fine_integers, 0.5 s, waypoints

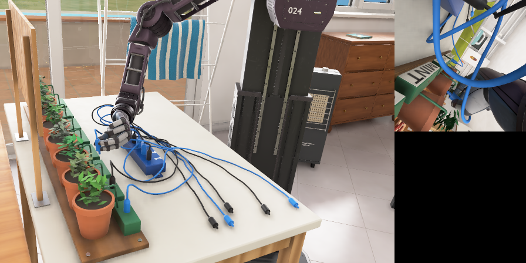R 360 -508 107, 76 -62 -19, 64 76 5, 7, tips 13 30 104, 19 50 105, 3 49 104, -8 36 47, -18 35 42. Base. Camera 1209 -298 536, -92 3 -40, -1 100 9
36037,-50835,10713,6468,16642,-4616,725,1333,2981,10394,1942,5016,10477,339,4917,10447,-849,3577,4659,-1832,3517,4219,0,0,0

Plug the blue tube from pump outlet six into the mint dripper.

35998,-50888,10638,6463,16673,-4633,0,1633,5681,9094,1753,3684,9950,401,3675,9843,-897,3523,4712,-1776,3443,4282,12,-7,2
